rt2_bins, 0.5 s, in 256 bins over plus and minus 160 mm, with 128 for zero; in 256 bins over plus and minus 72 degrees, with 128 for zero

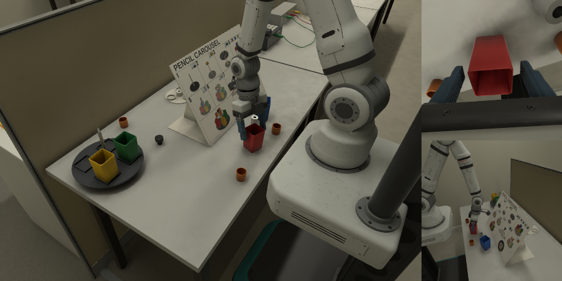R 326 -34 67, -27 8 -96, -30 -95 0, 77. Base. Camera -9 670 703, 44 -61 -66, -81 -58 -1

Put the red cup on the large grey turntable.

0 128 128 128 128 128 128 154 128 128 128
